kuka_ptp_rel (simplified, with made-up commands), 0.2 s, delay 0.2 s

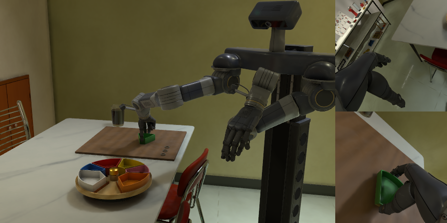R joints 13 81 105 87 -114 -51 60, 207 -614 46, 0 0 -100, -84 -55 0, 84, tips 15 -1 125, 24 98 126, 6 97 125, -10 41 63, -21 39 57. L joints -48 65 48 110 -48 -106 -31, 493 144 243, 0 0 -100, -100 -1 0, 96, tips 15 12 123, 21 -106 124, 4 -106 125, -12 -107 122, -28 -104 102. Torso joints 581. Base. Camera 1372 729 627, -68 -69 -25, -71 70 1

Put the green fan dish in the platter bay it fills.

R: PTP_REL {A1 -0.02, A2 1.50, A3 -0.38, A4 0.56, A5 -1.16, A6 -0.32, A7 -0.43}
R: GRIP(68.2)
R: SET_ring({ring_x 0.1, ring_y -0.1, ring_z -2.7})
R: SET_little({little_x -0.3, little_y 0.1, little_z -0.9})
L: PTP_REL {A1 -0.08, A2 -0.18, A3 0.13, A4 0.07, A5 0.13, A6 0.12, A7 0.04}
SET_torso({t1 1.1})
